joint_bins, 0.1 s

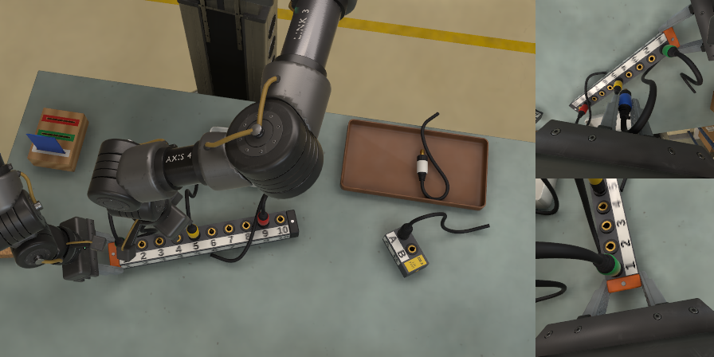R joints 68 4 -113 46 -47 28 23, 538 -33 22, -23 44 -87, 89 45 0, 50. L joints 89 6 -114 89 -71 8 149, 471 85 161, -16 7 -99, -40 -92 0, 20. Torso joints 921. Base. Camera 763 353 1274, -35 -10 -93, -28 96 0

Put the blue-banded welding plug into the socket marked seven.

128 128 128 128 128 128 128 92 130 137 129 138 126 127 128 0 128 128 128 128
